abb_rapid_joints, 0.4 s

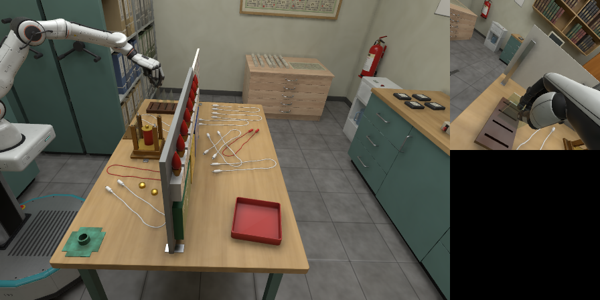R joints -50 37 72 -64 58 61, 650 514 165, 16 -1 -99, 99 -2 16, 0, tips 22 57 177, 34 77 178, 9 77 178, -14 60 80, -31 59 72. Torso joints 471. Base. Camera 993 -990 753, 5 82 -57, 100 -2 6
MoveAbsJ [-50.0,37.3,71.7,-63.7,57.6,61.2], vmax, fine, tool0;
g_MoveTo 0.0;
Set_thumb [21.5,56.9,176.7];
Set_index [33.7,77.3,177.7];
Set_middle [8.9,76.6,178.5];
Set_ring [-14.0,59.8,79.6];
Set_little [-31.2,59.1,72.0];
Set_torso [470.6];
Set_base [0.0,0.0,0.0];

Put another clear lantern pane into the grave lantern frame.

MoveAbsJ [-49.6,29.7,72.3,-60.4,62.6,52.2], vmax, fine, tool0;
Set_thumb [22.6,72.9,171.1];
Set_index [31.8,70.6,175.5];
Set_middle [8.2,67.9,174.5];
Set_ring [-15.0,61.6,78.8];
Set_little [-30.7,59.1,71.7];
Set_base [0.0,0.1,0.0];
